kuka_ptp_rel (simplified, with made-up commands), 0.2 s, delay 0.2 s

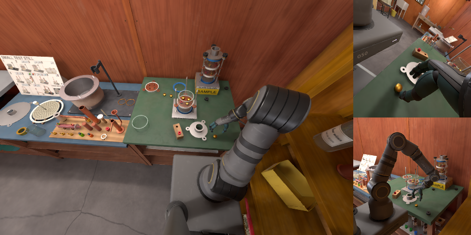R joints 15 21 -13 120 34 72 -133, 319 -51 64, -21 1 -98, 4 100 0, 48, tips 13 9 105, 17 70 105, 3 69 105. Torso joints 508. Base. Camera 9 163 666, 54 3 -84, 6 -100 0

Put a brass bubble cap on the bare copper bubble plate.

PTP_REL {A1 0.59, A2 2.25, A3 0.47, A4 0.47, A5 0.93, A6 -2.09, A7 -1.91}
GRIP(34.8)
SET_thumb({thumb_x 0.0, thumb_y 1.4, thumb_z 0.0})
SET_index({index_x 0.0, index_y -2.6, index_z 0.0})
SET_middle({middle_x 0.0, middle_y -2.9, middle_z 0.0})
